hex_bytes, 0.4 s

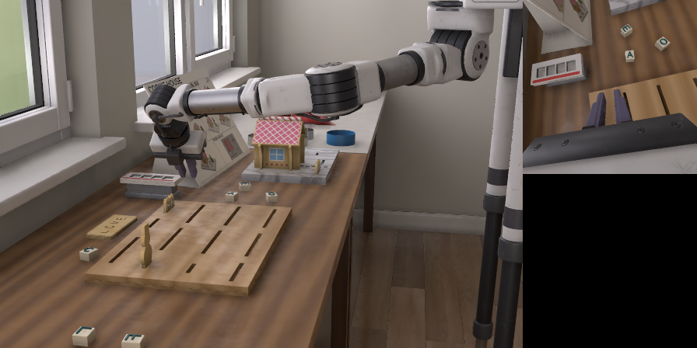R -170 409 1544, 13 79 60, 98 0 -21, 16. Base. Camera 511, 0 26 97, 100 0 0

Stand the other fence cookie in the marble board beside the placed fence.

5F468D7CA8047D37EFDB6800800800
